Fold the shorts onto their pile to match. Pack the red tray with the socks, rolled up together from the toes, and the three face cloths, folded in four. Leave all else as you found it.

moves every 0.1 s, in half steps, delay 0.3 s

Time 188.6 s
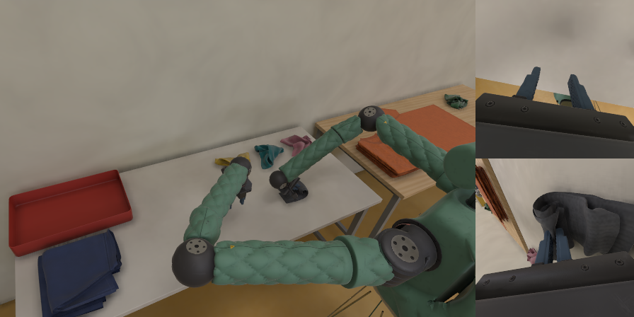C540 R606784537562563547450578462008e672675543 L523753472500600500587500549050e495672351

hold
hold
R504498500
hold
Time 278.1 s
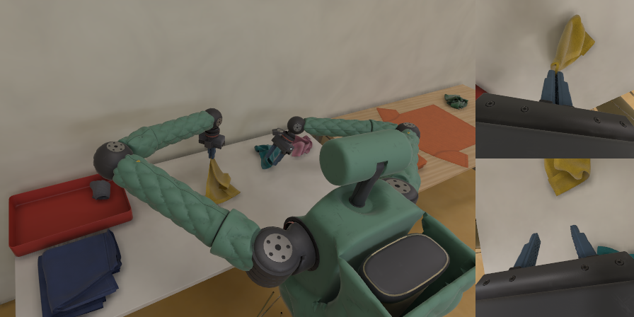C540 R565748544453584473451500587054e715691537 L493734528502600500593498462002e424657422

R500502508492500514504 L522436487500528500500
R500502506494500514500 L522438489500528500500
R500500506494500514500 L520442489500528498500
R500500506492500514500 L518442488500528500500e510480508
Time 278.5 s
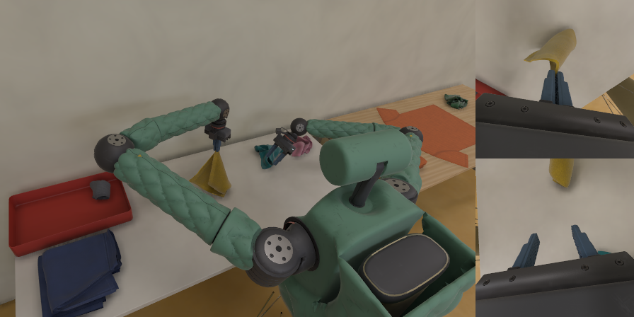C540 R566749546444577468451500587058e719694534 L498721526500600500582500443002e426651423

R500502506492500514500 L516442488500528500500e512480510
R498500506492500514500 L516444490500528500500e510484510
R498500506494500514503 L514446490500528500500e510488510
R496500504494500516500 L512444490500528500500e508488508
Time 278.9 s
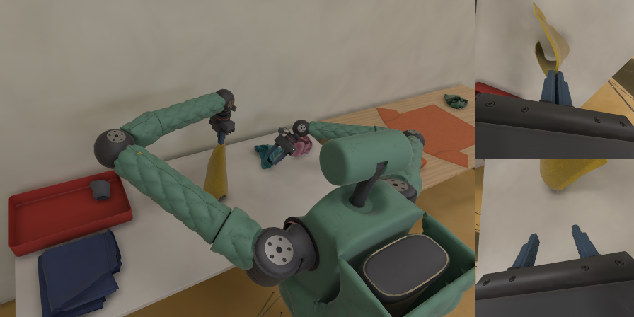C540 R566750548437569464451500587058e721697533 L503709524500600500569500428002e427646422

R496502502494500514500 L508450490500528500500e508490508
R496498500496500508500 L504470492
L500486494500506498500
hold
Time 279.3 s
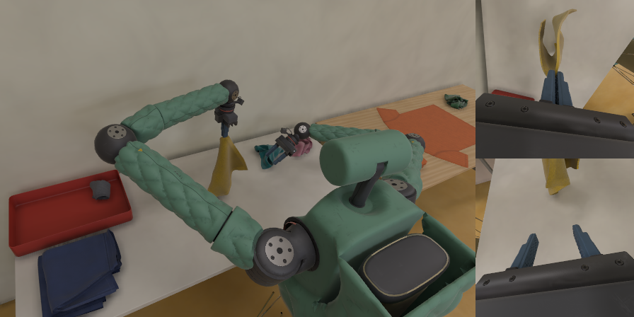C540 R565751550430560461451500587061e723701531 L506699523500600500553500415002e428641422

hold
hold
hold
hold
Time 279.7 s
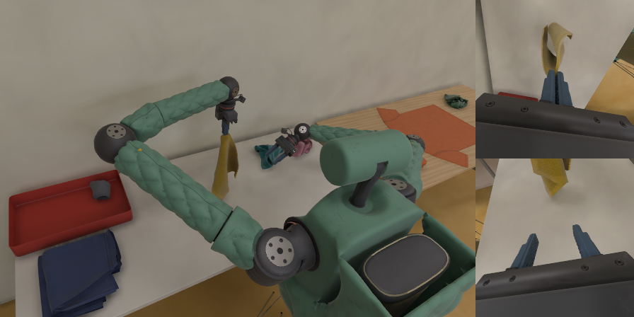C540 R565751550429558460451500587061e723702531 L506696522500600500549500413002e428640421

hold
R498498498 L498498496
hold
R498498496
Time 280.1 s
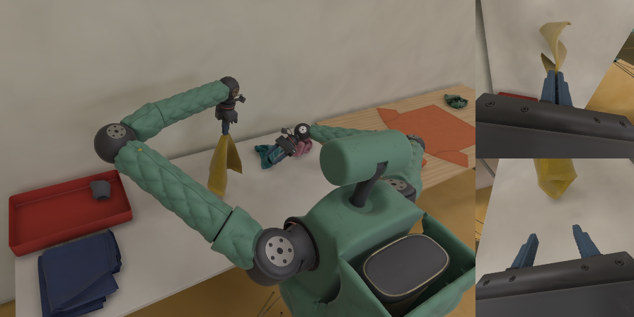C540 R565751550429558460451500587061e723702530 L506696522500600500549500413002e428640422

L498498496
hold
hold
hold
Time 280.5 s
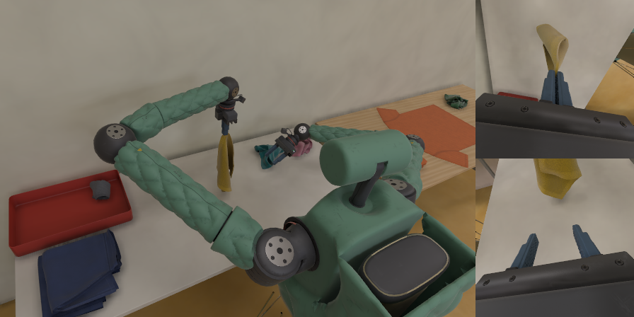C540 R565751550429558460451500587061e723702531 L506696522500600500549500413002e428640421

hold
hold
hold
hold
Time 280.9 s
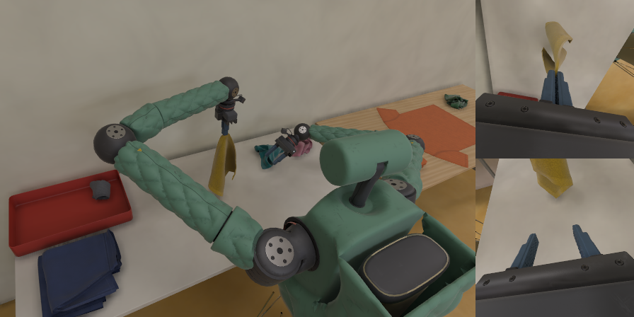C540 R565751550429558460451500587061e723702531 L506696522500600500549500413002e428640421

hold
hold
hold
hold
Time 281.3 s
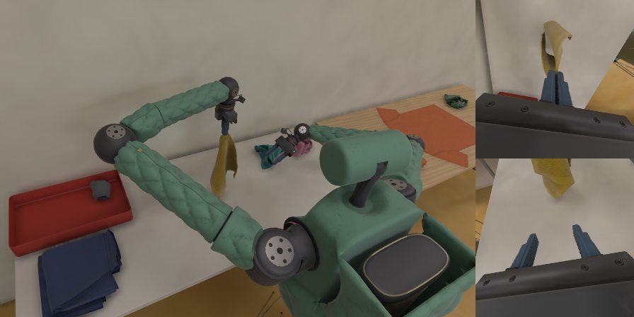C540 R565751550429558460451500587061e723702531 L506696522500600500549500413002e428640421

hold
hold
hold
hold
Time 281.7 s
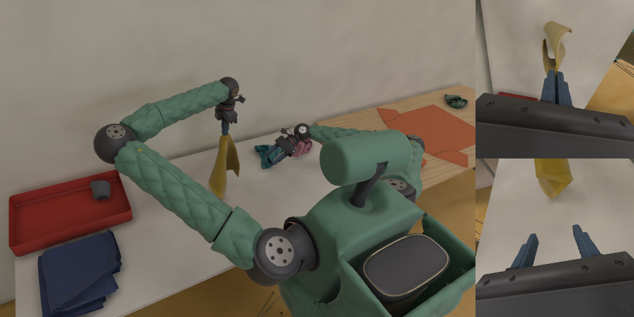C540 R565751550429558460451500587061e723702531 L506696522500600500549500413002e428640421

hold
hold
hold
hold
